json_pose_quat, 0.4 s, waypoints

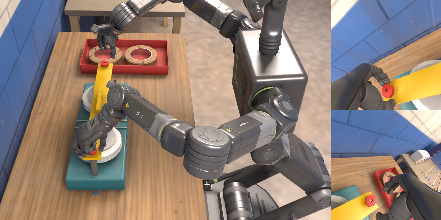R 558 -234 1030, 0 -1 -100, 57 -82 1, 50, tips 14 14 124, 23 79 125, 6 79 125, -10 41 64, -22 39 59. L 570 223 981, 0 0 -100, -97 -25 0, 38, tips 15 -20 125, 24 -73 126, 6 -73 125, -10 -40 66, -21 -39 59. Base. Camera 396 987 1851, -4 -73 -68, -100 2 4
{"right": {"position": [0.558, -0.234, 1.030], "rotation": [0.003, 0.955, 0.297, 0.000], "gripper": 0.050, "thumb": [0.014, 0.014, 0.124], "index": [0.023, 0.079, 0.125], "middle": [0.006, 0.079, 0.125], "ring": [-0.010, 0.041, 0.064], "little": [-0.022, 0.039, 0.059]}, "left": {"position": [0.570, 0.223, 0.981], "rotation": [0.000, 0.792, -0.611, -0.002], "gripper": 0.038, "thumb": [0.015, -0.020, 0.125], "index": [0.024, -0.073, 0.126], "middle": [0.006, -0.073, 0.125], "ring": [-0.010, -0.040, 0.066], "little": [-0.021, -0.039, 0.059]}, "base": [0.000, 0.000, 0.000]}

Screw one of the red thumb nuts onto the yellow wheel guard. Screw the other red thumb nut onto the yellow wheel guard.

{"right": {"position": [0.524, -0.251, 1.050], "rotation": [0.003, 0.898, 0.441, 0.000], "gripper": 0.051, "index": [0.023, 0.080, 0.125], "middle": [0.006, 0.080, 0.125], "ring": [-0.010, 0.041, 0.066]}, "left": {"position": [0.570, 0.222, 0.979], "rotation": [0.000, 0.791, -0.612, -0.002], "gripper": 0.012, "thumb": [0.015, -0.028, 0.124], "index": [0.024, -0.062, 0.126], "middle": [0.006, -0.065, 0.125], "little": [-0.021, -0.039, 0.058]}}
